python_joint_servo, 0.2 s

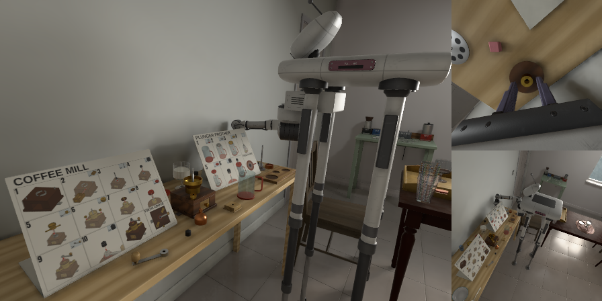R joints 74 86 -94 89 -93 85 -135, 730 -273 45, 1 1 -100, 50 86 1, 39. Torso joints 644. Base. Camera -182 1087 490, 57 -78 -24, -80 -60 3
arm.servo_j([1.290, 1.507, -1.649, 1.553, -1.628, 1.483, -2.348])
arm.gripper.move(0.039)
torso.move(0.644)
base.move(0.000, 0.000, 0.000)

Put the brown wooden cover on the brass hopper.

arm.servo_j([1.287, 1.490, -1.669, 1.547, -1.647, 1.464, -2.347])
